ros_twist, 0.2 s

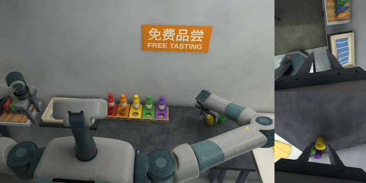R 631 -542 53, 38 -32 -87, 64 76 0, 59. L 438 399 189, 18 0 -98, 98 -1 18, 59. Base. Camera -409 -211 1076, 77 7 -63, 8 -100 -1

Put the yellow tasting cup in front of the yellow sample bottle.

right_twist: {linear: {x: 0.010, y: -0.006, z: -0.021}, angular: {x: 0.00, y: 0.00, z: 0.00}}
right_gripper: {position: 0.059}
left_twist: {linear: {x: 0.000, y: 0.000, z: 0.000}, angular: {x: 0.00, y: 0.00, z: 0.00}}
left_gripper: {position: 0.059}
cmd_vel: {linear: {x: 0.000, y: 0.000}, angular: {z: 0.00}}
